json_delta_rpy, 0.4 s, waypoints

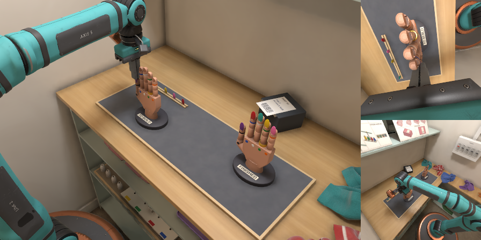R 484 244 1024, 0 0 -100, -95 -31 1, 1. Camera 225 -632 1604, 33 68 -66, 90 -44 0

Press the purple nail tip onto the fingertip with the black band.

{"arm": {"position": {"x": -0.5, "y": -0.1, "z": -7.2}, "rotation": {"roll": 0.1, "pitch": -0.4, "yaw": -0.4}, "grip": 0.00}}
